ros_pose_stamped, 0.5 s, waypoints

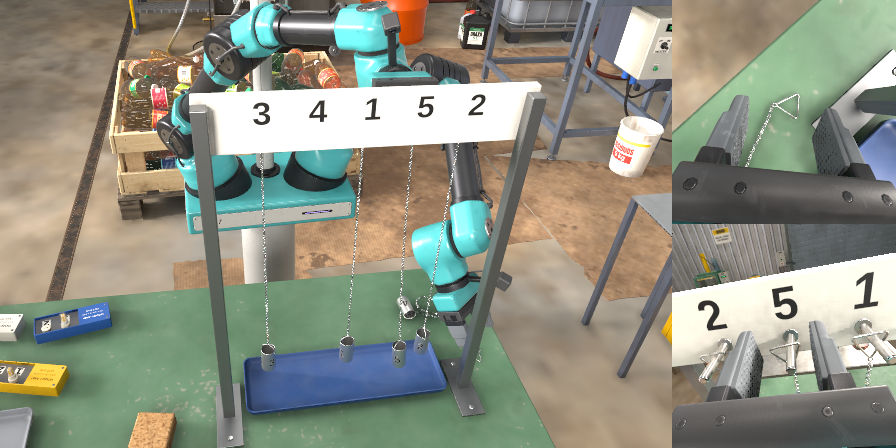R 814 111 546, 99 -5 13, -5 -100 1, 45. L 794 301 51, 47 35 -81, 59 -81 -1, 60. Camera 1525 -183 910, -78 21 -60, 23 97 4
right_pose: {position: {x: 0.8143, y: 0.1106, z: 0.5458}, orientation: {x: 0.658, y: -0.012, z: 0.753, w: 0.022}}
right_gripper: {position: 0.0447}
left_pose: {position: {x: 0.7941, y: 0.3011, z: 0.0510}, orientation: {x: -0.904, y: -0.294, z: -0.293, w: 0.100}}
left_gripper: {position: 0.0597}

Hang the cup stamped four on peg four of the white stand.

right_pose: {position: {x: 0.7790, y: 0.1113, z: 0.5459}, orientation: {x: 0.657, y: -0.015, z: 0.754, w: 0.019}}
left_pose: {position: {x: 0.7942, y: 0.3012, z: 0.0513}, orientation: {x: -0.904, y: -0.295, z: -0.294, w: 0.099}}
